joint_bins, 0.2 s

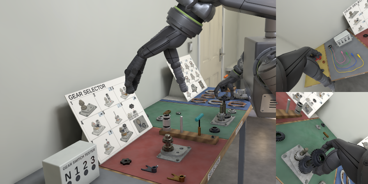R joints -60 18 73 138 75 -71 -15, 174 -470 123, 0 -1 -100, 99 -15 0, 56, tips 12 5 105, 20 73 105, 5 73 105, -9 35 47, -19 35 43. L joints 53 120 -29 116 113 -69 10, 346 450 397, 0 0 -100, -100 0 0, 81, tips 13 10 103, 18 -89 104, 3 -90 105, -11 -90 102, -24 -88 86. Torso joints 799. Base. Camera 249 941 514, 26 -93 -24, -97 -25 -6

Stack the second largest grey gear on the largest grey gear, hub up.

131 124 117 124 120 134 122 129 129 128 127 128 128 128 128 128 128 128 128 128 128 128 128 128 128 128 128 128 128 128 255 128 128 128 128 128 128 128 128 128 128 128 128 128 128 128 128 128 128 128
